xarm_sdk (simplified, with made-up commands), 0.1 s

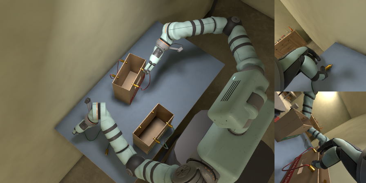R 475 -90 214, 17 39 -91, -10 92 37, 32, tips 13 17 105, 18 62 106, 3 62 105. L 593 293 47, 24 -3 -97, -15 -99 0, 12, tips 14 -22 90, 14 -56 92, 5 -36 63. Base. Camera 172 406 1310, 23 -31 -92, -80 -60 0
right.set_servo_cartesian([474.7, -90.2, 213.5, 157.5, 11.4, -178.2])
right.set_gripper_position(335)
right.move_thumb(12.8, 17.5, 104.7)
right.move_index(17.6, 61.7, 105.7)
right.move_middle(3.4, 62.0, 105.3)
left.set_servo_cartesian([593.4, 293.2, 47.3, -179.9, -13.8, -8.6])
left.set_gripper_position(122)
left.move_thumb(14.1, -22.3, 90.2)
left.move_index(14.4, -56.5, 91.6)
left.move_middle(5.3, -36.5, 62.5)
base.move(0.0, 0.0, 0.0)

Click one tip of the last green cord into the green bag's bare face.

right.set_servo_cartesian([474.7, -90.0, 213.6, 157.5, 11.4, -178.2])
right.set_gripper_position(340)
right.move_thumb(12.9, 17.1, 104.7)
right.move_index(17.5, 61.9, 105.8)
right.move_middle(3.4, 62.2, 105.4)
left.set_servo_cartesian([593.0, 293.5, 44.6, -179.9, -13.8, -8.6])
left.set_gripper_position(121)
left.move_thumb(13.7, -21.8, 89.6)
left.move_index(14.1, -56.1, 91.8)
left.move_middle(5.2, -36.4, 62.2)
